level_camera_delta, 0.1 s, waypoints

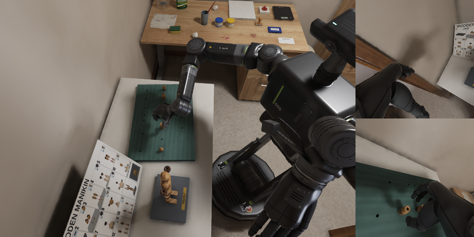R -97 959 621, -5 100 3, -83 -6 56, 45, tips 14 17 124, 24 77 125, 6 77 126, -10 40 66, -21 39 59. L 193 523 95, 0 100 0, 58 0 81, 96, tips 15 12 123, 21 -106 124, 4 -106 125, -13 -107 122, -28 -104 102. Base. Camera 1050, -1 83 55, 100 1 0

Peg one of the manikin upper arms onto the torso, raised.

R500519499500500500478t500513500i500487500m500487500r500499499l501499499 L500500500500500500500 B500500500
